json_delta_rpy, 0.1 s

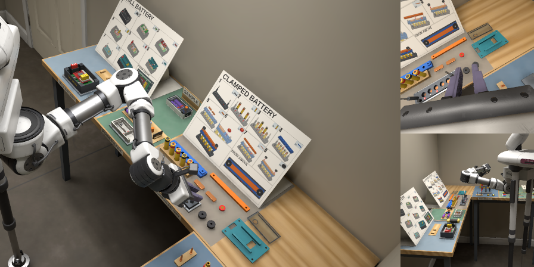R 721 -126 175, 72 16 -68, 21 -98 -1, 20. Base. Camera 454 -808 1111, 24 69 -69, 97 -16 17

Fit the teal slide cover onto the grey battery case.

{"base": {"forward": 9.2, "left": -7.7, "turn_left": -1.4}}
